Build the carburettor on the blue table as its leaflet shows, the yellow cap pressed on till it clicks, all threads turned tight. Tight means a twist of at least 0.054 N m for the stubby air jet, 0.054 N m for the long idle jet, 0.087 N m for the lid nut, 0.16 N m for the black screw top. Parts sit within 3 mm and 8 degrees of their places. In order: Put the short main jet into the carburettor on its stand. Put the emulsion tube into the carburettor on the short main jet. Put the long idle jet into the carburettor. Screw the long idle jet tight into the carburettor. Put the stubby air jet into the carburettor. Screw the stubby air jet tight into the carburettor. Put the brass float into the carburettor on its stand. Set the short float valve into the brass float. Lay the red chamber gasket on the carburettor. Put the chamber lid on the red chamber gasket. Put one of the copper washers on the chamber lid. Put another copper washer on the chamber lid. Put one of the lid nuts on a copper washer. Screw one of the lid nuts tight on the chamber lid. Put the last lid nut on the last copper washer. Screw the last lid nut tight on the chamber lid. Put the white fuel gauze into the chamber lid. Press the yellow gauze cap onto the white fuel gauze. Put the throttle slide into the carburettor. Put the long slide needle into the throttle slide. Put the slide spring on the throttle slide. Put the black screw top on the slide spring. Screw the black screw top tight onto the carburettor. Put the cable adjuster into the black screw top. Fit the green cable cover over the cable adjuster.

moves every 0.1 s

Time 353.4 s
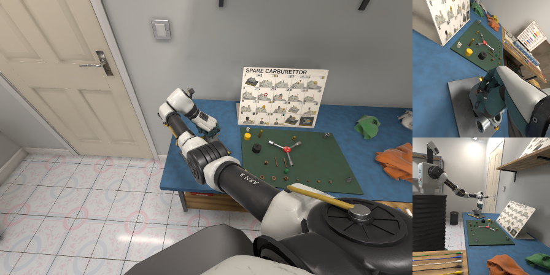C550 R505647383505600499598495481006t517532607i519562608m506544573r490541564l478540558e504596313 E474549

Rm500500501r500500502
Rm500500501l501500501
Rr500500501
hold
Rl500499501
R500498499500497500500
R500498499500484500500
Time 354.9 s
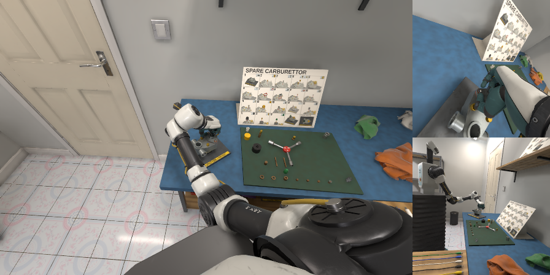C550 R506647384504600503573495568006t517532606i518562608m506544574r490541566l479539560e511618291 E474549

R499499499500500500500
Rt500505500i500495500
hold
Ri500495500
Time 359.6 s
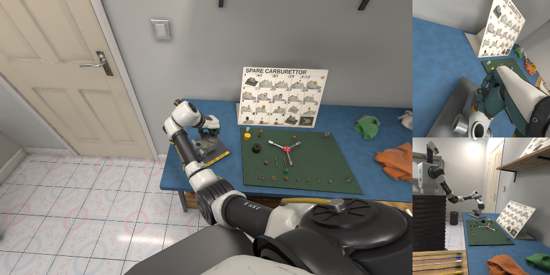C550 R506647384504600503581495558006t517532607i518563608m507543574r490540566l479539559e510616294 E474549

hold
hold
hold
Rt501505500i501495500
hold
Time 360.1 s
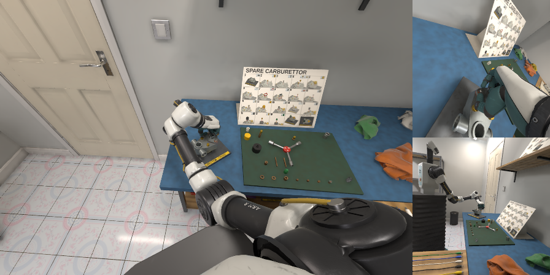C550 R506647384504600503581495558005t517532607i518562608m507543574r490540566l479539559e510616294 E474549

Rt500504500i501495500
Rt500499500i501495500
Rt500497499i500499499
Rt501508494i502490494m500501499r500500499l500500499
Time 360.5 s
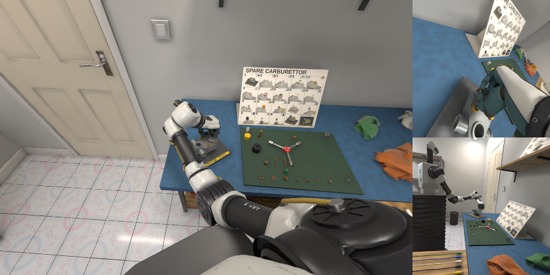C550 R506647384504600503581495558001t518534606i519557608m507543574r490540566l479539559e510616294 E474549

Rt502519488i503482487m500500497r500500497l500500497
Rt503521487i504481486l501500497
Rt503522486i504479484m500500497r500500497
Rt503523485i504478483m500500497r500500497l501501498
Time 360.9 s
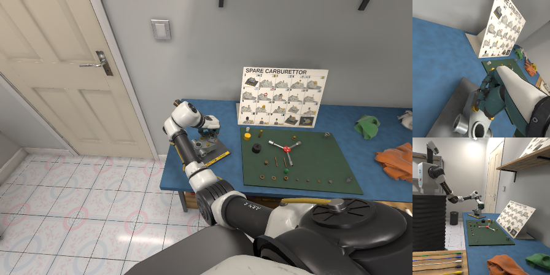C550 R506647384504600503581495558000t517536606i519557608m507543570r490540562l479539556e510616294 E474549

R500499498500501500500i505477483m500500497l500500498
R500499498500508500500t504523484m500500497r500500497l500500498
R500499498500515500500t504524483i505476481m500500497r500500497l500500498
R499499498500521500500
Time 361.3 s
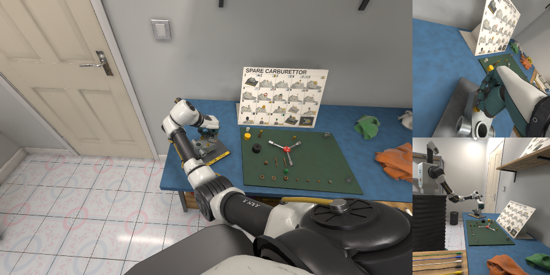C550 R506647384505600502589495546000t517536606i519556608m507543566r490540559l479539553e509614296 E474549

R499500498500524500500t505525481i506476480m500500497r500501498l500501498
R499500498500525500500
R499500498500525500500
R499500497500525500500t506526480i506475479m500501499r499501499l500501499
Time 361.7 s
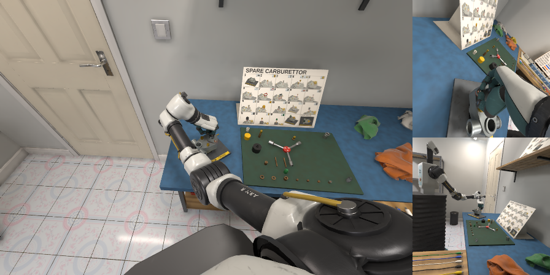C550 R505647384505600501599495513000t516536606i519556608m507543564r490541558l479540552e506607304 E474549

R499500497500525500500
R499500497500523500500
R499500497500520500500m500501499r500501499l500501499
R499500497499512500500
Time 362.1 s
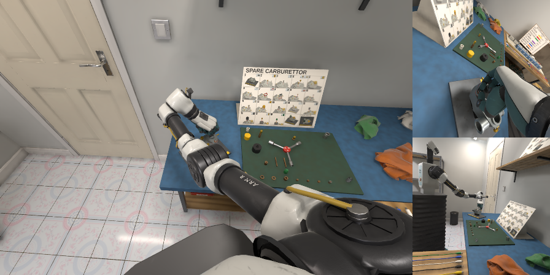C550 R505647384505600500598495483000t515536606i519556608m507545563r490542556l478542551e504597311 E474549

R499500497499505500500t505520486i504480485
Rt502508496i501492496l500499500
Rt500499500i500501500m500499501r500499501l500499501
Rt500497500i499503500
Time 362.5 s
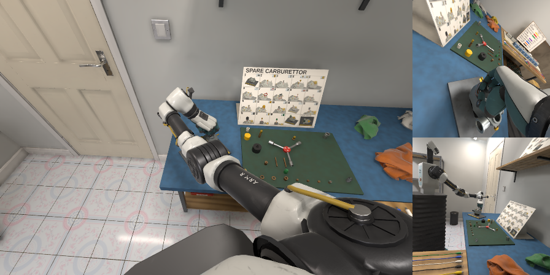C550 R505647383505600499598494481000t515536606i519556608m507545563r490541557l478541551e503595313 E474549

Rt500494501i500506500
Rt501494501i499507500m500499505r500500503l500500503
Rt502498500i500504500m500499507r500499503l501499503
Rm500499507r500501505l502497504
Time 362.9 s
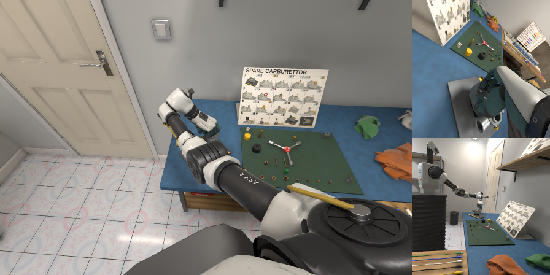C550 R505647383505600499598494481007t516531607i518563608m507543569r490540560l478540554e503596313 E474549

Ri500499500m500500506r500499505l501499504
Rl500499504
Rr500499503
Rr500500502
Rm500500501l501500501
hold
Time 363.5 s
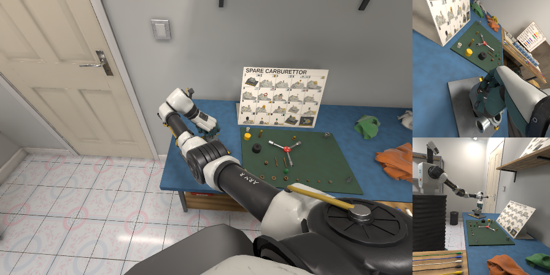C550 R505647383505600499598495481006t517532606i518562608m507543574r490540566l479539559e503596313 E474549

Rr500500501
hold
R500498499500493500500
R500498499500479500500
R500499499500466500500
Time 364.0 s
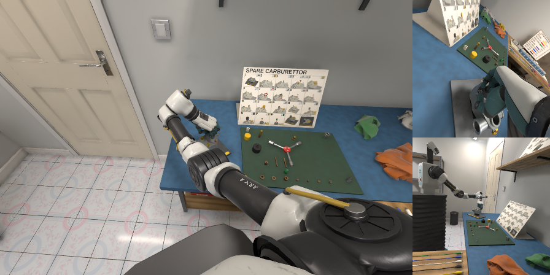C550 R505647383505600499600495500006t517531606i518562608m507543574r490540566l479539559e504600310 E474549

R501498498501458500500
R501498499501455500500
R501498499501454500500
R500499500500454500500
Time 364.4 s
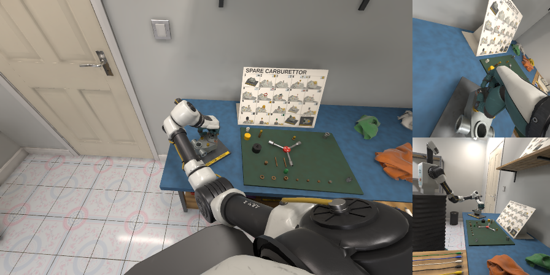C550 R506647384504600503580495559006t517531606i518562608m507543574r490540566l479539559e509615295 E474549

R500499500500454499500
R500498500501456499500
R500498500501459500500
R500498499501470500500
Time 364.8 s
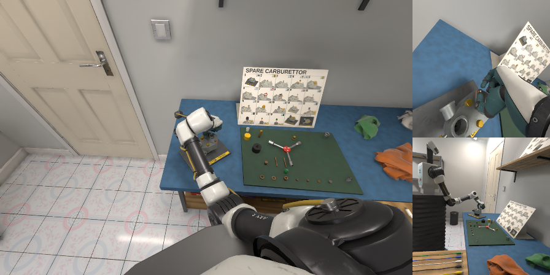C550 R506647385502600505534495594006t517531606i518562608m507543574r490540566l479539559e518623286 E474549

R500499499500484500500
hold
hold
hold
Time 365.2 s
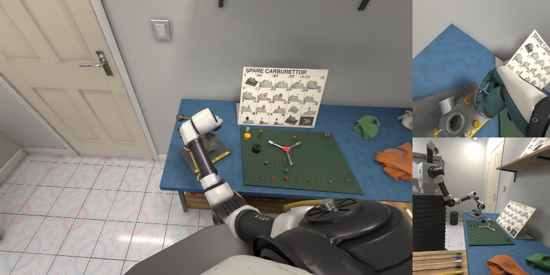C550 R506647385502600505526495597006t517531606i518562608m507543574r490540566l479539559e521624285 E474549

Rt500505500i500495500
hold
Ri500494500
Rt501498500i501494500
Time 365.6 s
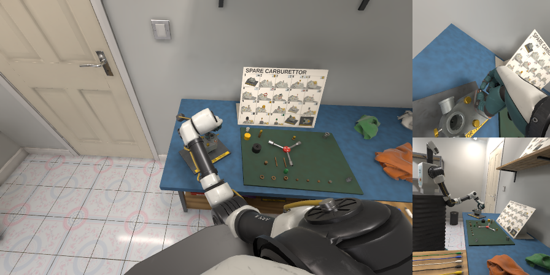C550 R506647385502600505526495596000t517535607i518557609m507543574r490540566l479539559e521624286 E474549

Ri500499499
Rt501509494i502490493m500500498r500500498l500501499
Rt502520487i504482485m500500497r500500497l500500498
Rt504526482i506477481m500500497l501500497
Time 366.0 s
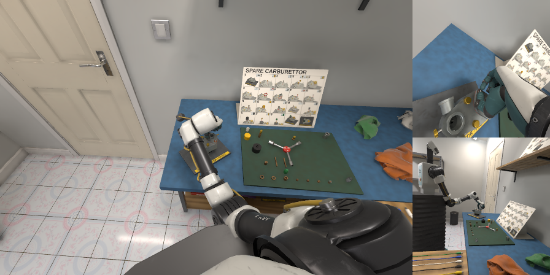C550 R506647385502600505526495596000t518535606i519556608m507543572r490540564l479539558e520624285 E474549

Rm500500497r500500497l501500497
Rt504527481i506475480m500500497r500500497
R499498499500506500500m500500497r500500497l500500498
R499499499500514500500m500500497r500500497l500500498
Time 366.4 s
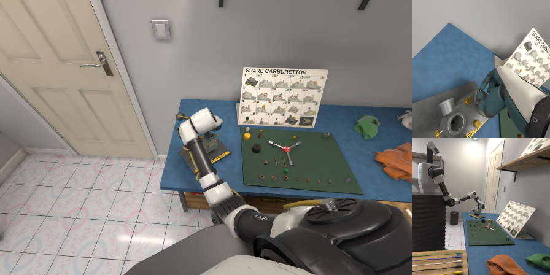C550 R505647385502600504531495595000t517536607i519556608m507543568r490540561l479539555e520624286 E474549

R499499498500522500500
R500499498500527500500i507475478m500500497r500501497l500501498
R500499498500529500500
R500499498500530500500i506475479m500500497l500501498
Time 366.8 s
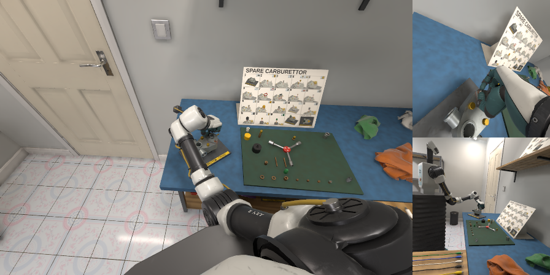C550 R506647384503600504564495577000t515536606i519556608m507543565r490541558l479540552e514620289 E474549

R500499498500530499500
R500499497500530499500m500501498r499501499l500501499
R499499497500530500500
R499499497500530500500
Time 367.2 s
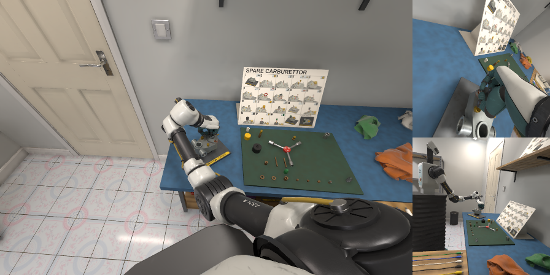C550 R506647384505600502590495544000t514536606i519556608m507544563r490541557l478541551e509614296 E474549

R499499497500529500500m500501499r500501499
R499499497500527500500
R500499497500520500500
R500499497500511500500
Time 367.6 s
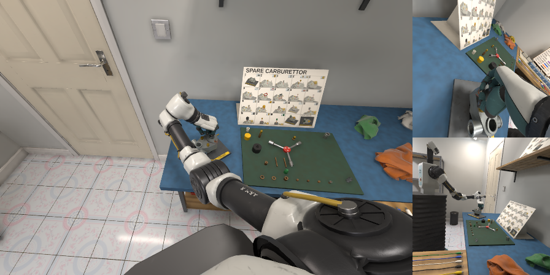C550 R506647384506600501599494513000t513536607i519556609m507545562r490542556l478541551e506606304 E474549

Rt505515491i502485490
Rt501500500i500499500
Rt500498500i499502500
Rt500496500i499505500
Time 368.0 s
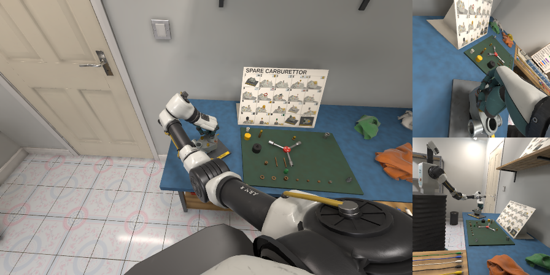C550 R506647383506600501599494511001t514535607i519557609m507545562r490542556l478541551e505605305 E474549

Rt501494501i499507500m500499503r500499502l500499502
R499499500t502496500i499505499m500499506r500497503l501497503
Rt503499499r500499506l500498505
Rt502501499m499500506
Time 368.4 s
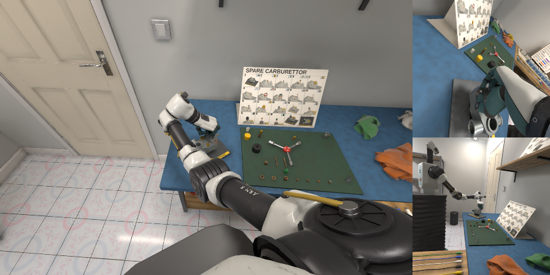C550 R506647384506600501599494511007t516531606i518563608m507544568r490540561l478539555e505605305 E474549

Rm499500506r500499503l500500502
Ri500499500m500500505r500500502l501500502
Ri500499500m500500502r500500502
Rt501500500m500500502r500501503l501500502
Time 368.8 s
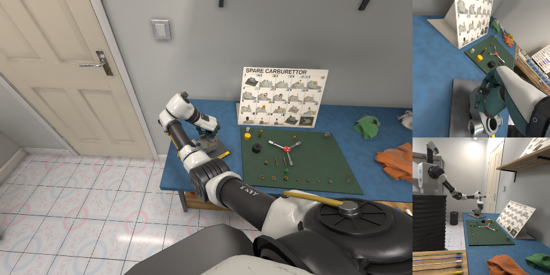C550 R506647384506600501599494511006t517532606i518562608m506544573r490540564l479539558e505605305 E474549

Rr500500502l500500502
Rr500500502
hold
R500498498500497500500
R500498499500482501500
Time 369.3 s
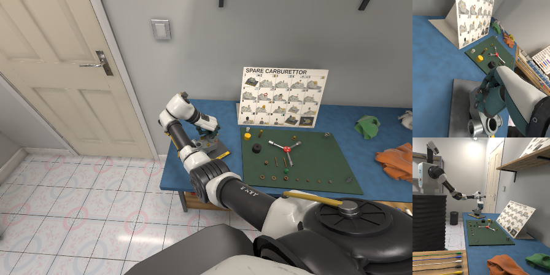C550 R506647384505600501599495515006t518532606i518562608m506544574r490540566l478539559e506606305 E474549

R500498499500465501500
R500498499500456500500
R500498499501457499500
R500498499501473499500
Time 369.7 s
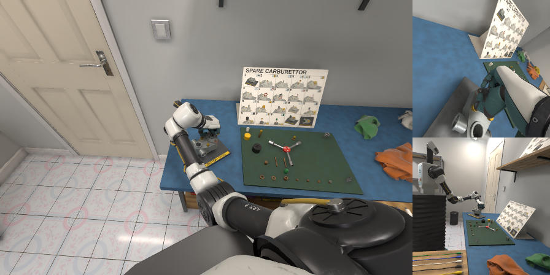C550 R506647384504600503575495566006t518532606i518562608m506544574r490540566l478539559e510617293 E474549

R500499499500489500500
R499499500500498500500
hold
hold
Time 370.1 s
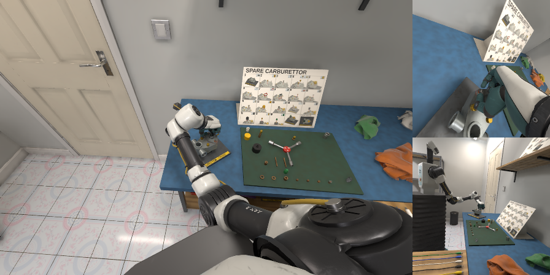C550 R506648384504600503572495569006t518532606i518562608m506544574r490540566l478539559e512618291 E474549

Rt500505500i501495500
hold
Ri501495500
Rt500497500i500495500
Rt500498500i500499500
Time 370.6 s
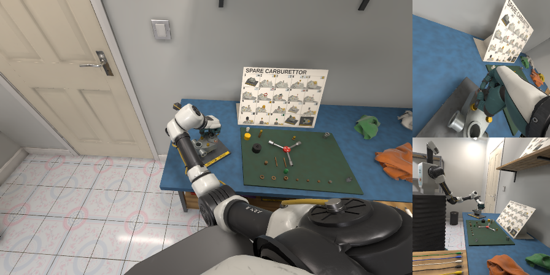C550 R506647384504600503572495569001t518535606i519557608m506544574r490540566l478539559e512618291 E474549

Rt501509495i502491494m500500498r500500498l500501499
Rt502520488i504482486m500500497r500500497l501500497
R499498498t503522486i504480485m500500497l501501497
Rt503523485i504478484m500500497r500500497
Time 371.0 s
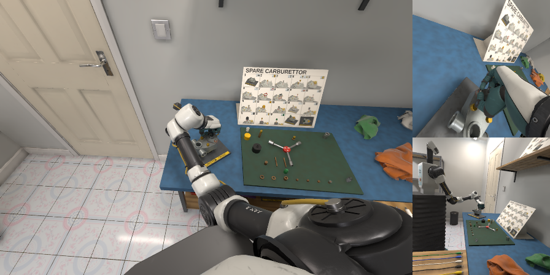C550 R506647384504600503572495569000t518535606i519556608m506544572r490540564l479539557e512618291 E474549

Rm500500497r500500497l501500498
R500499498500501500500t503520488i504481487m500500497l500500498
R500499498500509500500t503518488i504482487m500500497r500500497l500500498
R500499497500518500500t503521486i504480485m500500497l500500498
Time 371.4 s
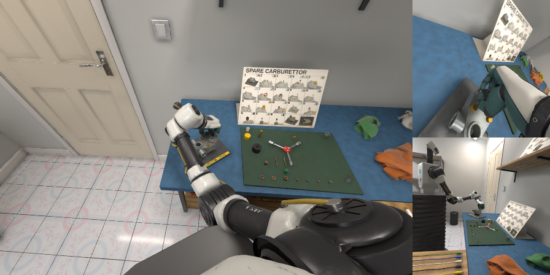C550 R506647384504600503575495566000t517535607i519556608m506544568r490540561l479540555e511618292 E474549

R499499497500525500500t504523484i505478483m500500497r500501497l500501498
R499499498500528500500t505525481i506477481m500500497l500501498
R499499498500529500500t505526480i506476480m500500497r500501498l500501498
R499499497500529500500m500501498
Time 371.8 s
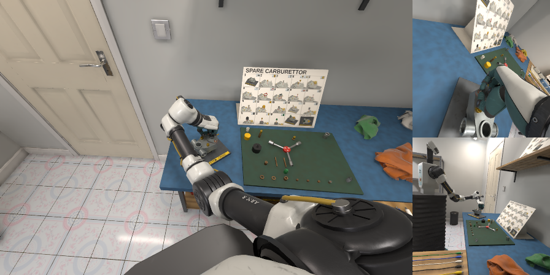C550 R506647384504600502594495534000t515536607i519556608m506544564r490541558l478541552e507611300 E474549

R499499497500529500500r499501499l500501499
R499499497499530500500
R499499496499528500500
R499499496500524500500t509526479r500501499
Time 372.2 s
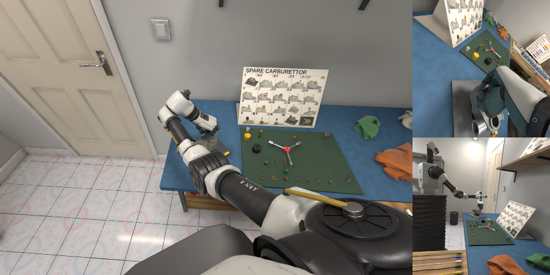C550 R505647384505600500600495494000t513536607i519556608m506545563r490542557l478542551e504600309 E474549

R499500496500515500500
Rt507521485i504480485
Rt503508496i501492496
Rt500499500i500501500r500499501
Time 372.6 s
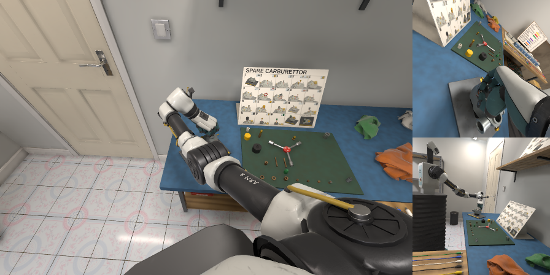C550 R505647384505600499598495482000t513536607i519556608m506545563r490542556l478542551e504596312 E474549

Rt500497500i500503500
Rt499494501i500506500
Rt501494501i499507500m500499505r500500503l501498502
Rt503497500i499504500m500498507r500499504l501497503
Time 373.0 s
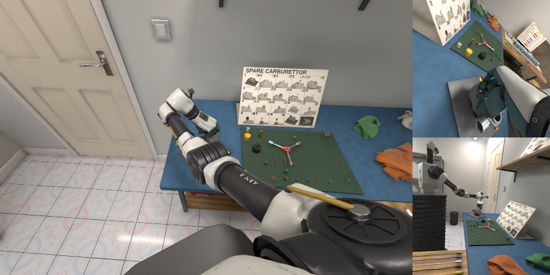C550 R505648383505600499598495481007t514531607i519561608m506544564r490541557l478541552e504596313 E474549

Rt503501499m500498508l500498505
Rm500500506r500499506
Rt501501500i500499500m500501504l500500502
Rr500500504l501500502
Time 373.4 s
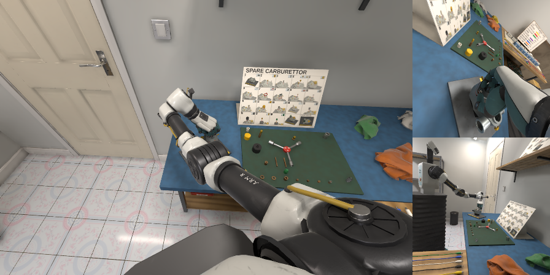C550 R505648383505600499598495481006t517531606i518563608m506543573r490540564l478539556e504596313 E474549

hold
Rm500500501l500500502
Rl500500502
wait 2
R500498499500484500500
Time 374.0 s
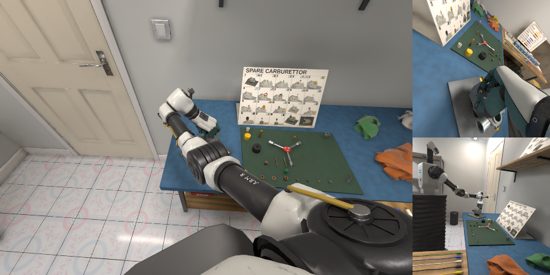C550 R505648383505600499598495481006t517531607i518562608m506543574r490540566l479539559e504596313 E474549

R500498499500467500500
R500499498500455500500
R501498499501451500500
R501498499501448500500
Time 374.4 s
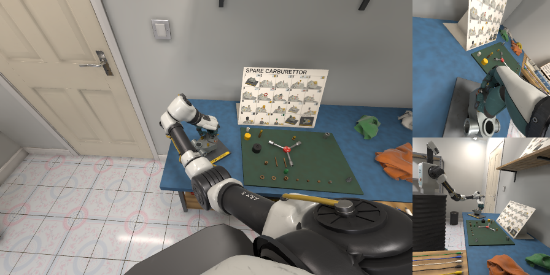C550 R506647384504600501593496536006t517531607i518562608m506543574r490540566l479539559e508611299 E474549

R501498499501448499500
R500498500501448499500
R500499500501449500500
R500498500501452500500
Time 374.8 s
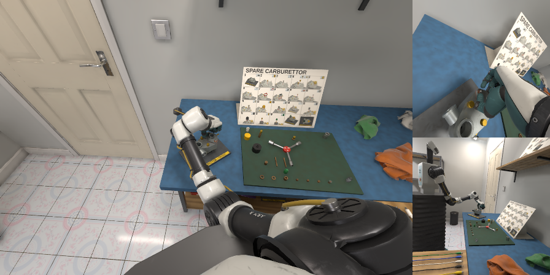C550 R506647385502600504545495589006t517531607i518562608m506543574r490540566l479539559e517622287 E474549

R499498500500459500500
R499498500500474500500
Rt500501500
R500500499
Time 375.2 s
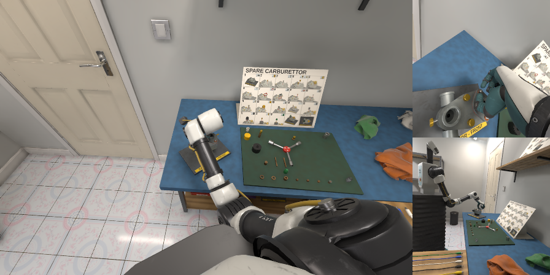C550 R505647385501600505507495600007t518531607i518562608m506543574r490540566l479539559e524625285 E474549

R500500499500500500500
Rt499505500i500495500
hold
Ri500494500
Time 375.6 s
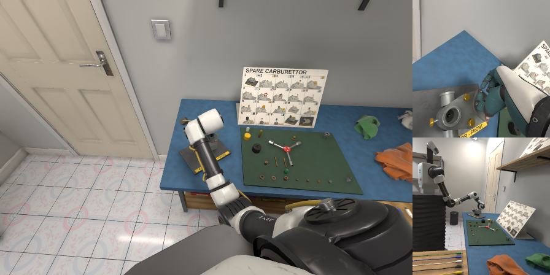C550 R505647385501600505507495600002t518534607i518559608m506543574r490540566l479539559e525625285 E474549

Rt499498499i501494499
Rt499499499i500499499
Rt500509494i502490493m500500498r500500499l500500499
Rt501513493i503489492m500500497r500500497l501501498
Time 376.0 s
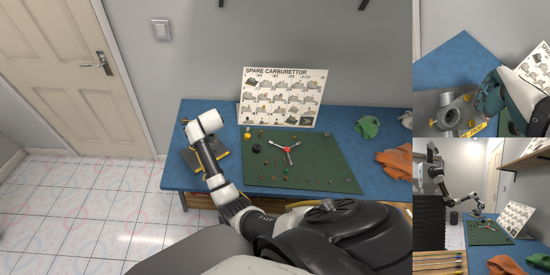C550 R505647385501600505507495600001t518533607i519556607m506543574r490540566l479539559e525625285 E474549

Rt501514493i503488493m500500497l501500497
Ri503487493m500500497r500500497
Rt501514492i503487492m500500497r500500497l500500498
R500498498500505500500t501515491i503486491m500500497r500501498
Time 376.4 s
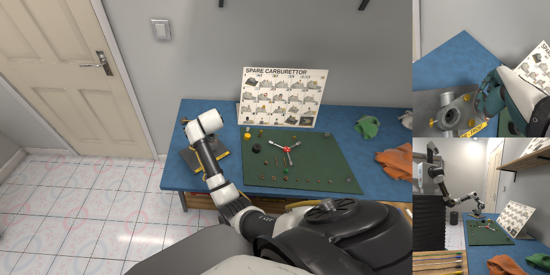C550 R505647385501600505507495600001t518534607i519556608m506544570r490540562l479539556e525625285 E474549

R500498498500514500500t501516491r500501498l500501498
R500498498500522500500
R500498498500526500500t501517490i503485490m500501499
R500499498500528500500
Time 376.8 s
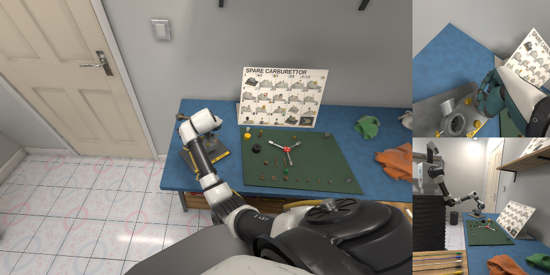C550 R506647385502600505533495594000t517534607i519556608m506544568r490541560l479540554e519624286 E474549

R500499498500529500500t503518489i503484490m500500499r500501499
R500499497500529500500
R500499497500529500500t505519488i504482488m500500499l500501499
R500499497500528500500
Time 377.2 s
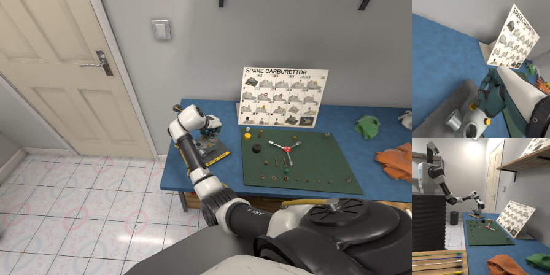C550 R506647385503600504568495573000t514535606i519556608m507544567r490542559l479540554e513619290 E474549

R500499496500526500500t507520487i504481486r499500499
R501500496500519500500
R501500496499510500500t509521486i505479485m500500499
Rt505512494i502489493
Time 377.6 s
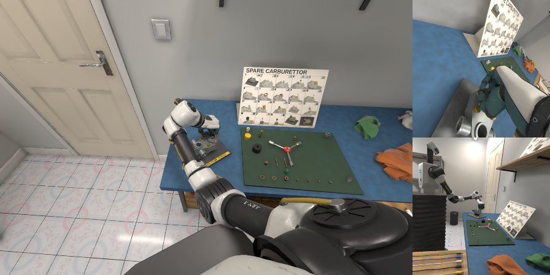C550 R506647384504600503585495553000t513535606i519556609m507544566r490542559l478541553e510615294 E474549

Rt500501500i499500500m500500501r501500500
Rt500498500i500502500m500500501
Rt500495501i500505500
Rt500495500i500505500
